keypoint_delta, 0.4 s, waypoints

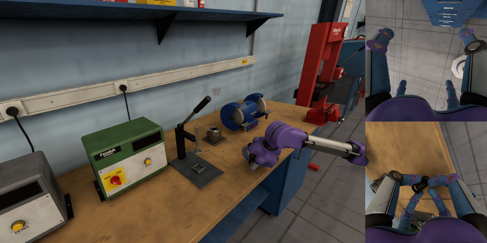R 315 555 684, -8 85 53, -61 37 -70, 32, tips 0 -31 178, 20 0 173, 0 20 173, -28 3 177. L -79 210 -235, -41 91 6, 1 -6 100, 195, tips 0 110 179, 110 0 179, 0 -110 179, -110 0 179. Camera 589, -3 41 91, 100 8 0

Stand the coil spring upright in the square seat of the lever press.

R472458493481506489503495507t500508496i500500500m500500500r507491497 L500500500
